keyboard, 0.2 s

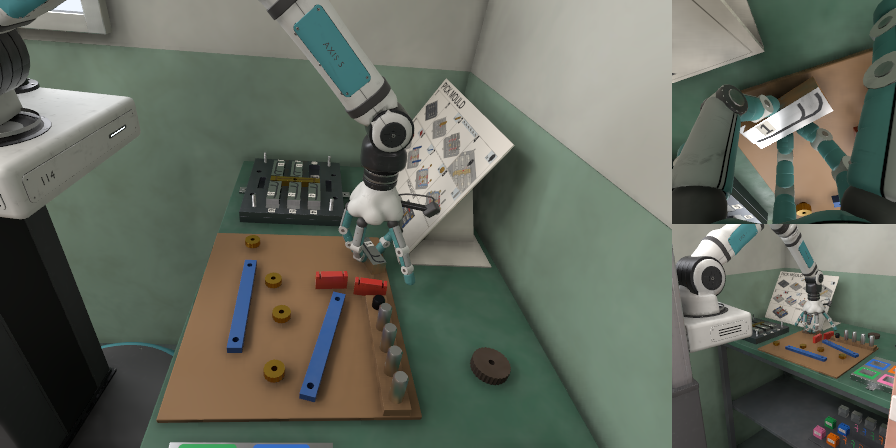R 100 471 609, 0 100 -1, -94 0 -35, 25, tips 0 -21 145, 102 -33 138, 11 17 145, -11 17 145, -102 -33 138. Base. Camera 502, 4 56 83, 100 -8 0

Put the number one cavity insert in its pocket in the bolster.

> x15 index -5 1 3 little 5 1 3
